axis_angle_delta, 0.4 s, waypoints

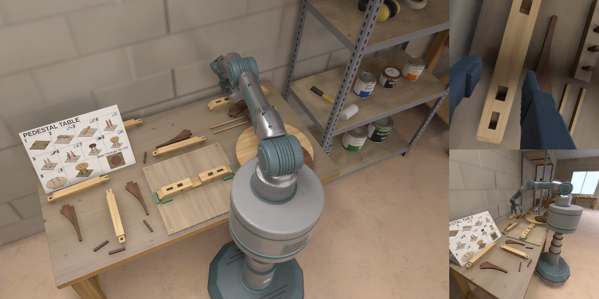R 738 -203 816, -1 -35 -94, -100 1 1, 58. Base. Camera -563 516 2247, 55 -28 -79, -43 -90 2

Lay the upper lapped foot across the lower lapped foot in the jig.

position: 0.3 -0.1 -5.3; rotation: 0.46 -0.89 0.00 0.4
base: 0.0 0.0 0.0
